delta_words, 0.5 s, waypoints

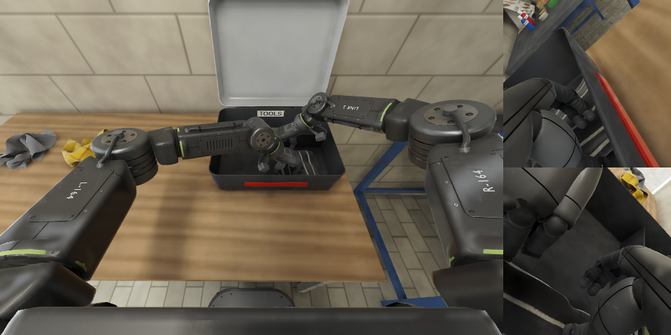R 113 500 468, 0 100 1, -100 0 2, 40, tips 12 13 104, 20 65 105, 5 66 105, -8 34 55, -18 33 50. L 116 500 359, 1 100 0, -100 1 -7, 40, tips 12 -13 104, 20 -65 105, 6 -66 105, -8 -34 55, -18 -32 50. Base. Head 0 52. Camera 550, 0 79 61, 100 0 0

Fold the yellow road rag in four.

R right 8 up 111 near 13 cw 12 tipleft 2 open 1t500500500i500500500m500500500r500500500l500500499 L left 59 up 111 near 2 ccw 16 tipright 2t500500500i500500500m500500500r500500499l500500500 B500500500
